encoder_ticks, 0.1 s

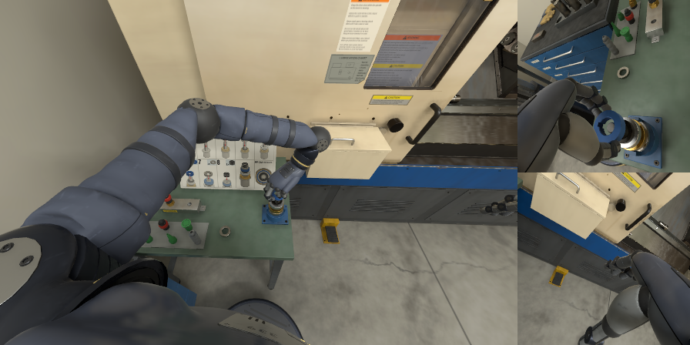R joints 6 68 18 130 71 -89 22, 423 -359 345, 0 0 -100, 98 17 0, 96, tips 15 -12 123, 21 106 124, 4 106 125, -13 107 122, -28 104 102. L joints 85 13 -106 74 106 -105 -155, 477 102 164, 0 -1 -100, 81 -59 1, 40, tips 15 -17 124, 24 -72 126, 6 -72 125, -10 -43 56, -22 -42 51. Torso joints 849. Base. Head 22 50. Camera 122 28 696, 60 24 -77, 37 -93 0
2114,2820,2258,3531,2861,1039,2304,96,15,-12,123,21,106,124,4,106,125,-13,107,122,-28,104,102,3016,2196,839,2889,3251,851,286,40,15,-17,124,24,-72,126,6,-72,125,-10,-43,56,-22,-42,51,849,0,0,2048,2297,2617

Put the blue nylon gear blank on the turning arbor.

2114,2819,2259,3531,2861,1038,2303,96,15,-12,123,21,106,124,4,106,125,-13,107,122,-28,104,102,2999,2190,835,2876,3238,861,280,25,16,-35,121,22,-62,123,6,-63,122,-10,-43,56,-22,-42,51,849,0,0,2048,2298,2617
